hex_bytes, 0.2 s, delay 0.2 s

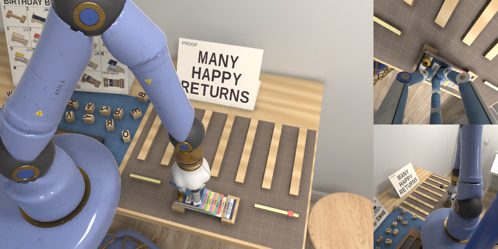R -43 841 445, 0 100 -1, 96 0 -29, 9, tips 0 -15 146, 9 5 145, -11 7 146. Base. Camera 896, -6 78 62, 100 7 0

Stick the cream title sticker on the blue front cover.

8008017FB800800800D818007D380583A8208067E980D800800800800
